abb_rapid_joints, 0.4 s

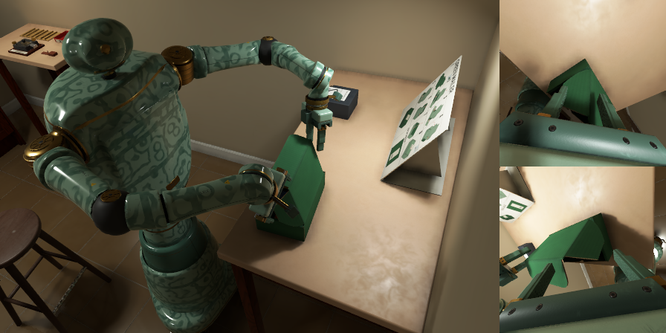R joints 100 14 -101 69 -76 72 -155, 533 37 212, -9 54 -84, -1 -84 -54, 110. L joints 80 58 -70 94 124 -104 122, 504 309 187, 7 -23 -97, 82 -55 19, 56. Torso joints 382. Base. Camera 911 -503 983, -47 55 -69, 83 55 -12
T_ROB_R: MoveAbsJ [100.0,14.2,-100.6,69.5,-75.9,71.8,-155.0], vmax, fine, tool0;
T_ROB_R: g_MoveTo 110.0;
T_ROB_L: MoveAbsJ [79.8,58.2,-70.4,93.6,124.4,-104.3,121.9], vmax, fine, tool0;
T_ROB_L: g_MoveTo 56.3;
Set_torso [381.9];
Set_base [0.0,0.0,0.0];

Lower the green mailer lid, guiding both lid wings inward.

T_ROB_R: MoveAbsJ [99.0,6.1,-100.2,62.1,-76.0,73.0,-156.7], vmax, fine, tool0;
T_ROB_L: MoveAbsJ [79.8,56.8,-71.0,95.4,123.3,-103.3,124.9], vmax, fine, tool0;
Set_base [0.0,0.1,0.0];
